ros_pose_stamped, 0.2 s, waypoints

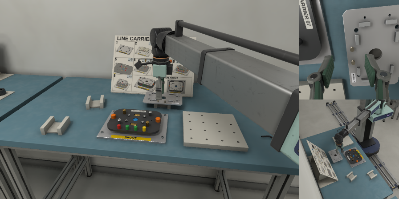R 441 -749 929, 0 1 -100, -6 -100 -1, 51. Base. Camera 385 -22 1279, 12 -88 -46, -99 -14 0
pose: {position: {x: 0.4411, y: -0.7486, z: 0.9293}, orientation: {x: -1.000, y: 0.029, z: 0.000, w: 0.003}}
gripper: {position: 0.0506}
base: {forward: 0.0000, left: 0.0000, turn_left: 0.000}

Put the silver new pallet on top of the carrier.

pose: {position: {x: 0.4307, y: -0.7663, z: 0.9233}, orientation: {x: -1.000, y: 0.003, z: -0.002, w: 0.000}}
base: {forward: -0.0002, left: 0.0000, turn_left: 0.000}
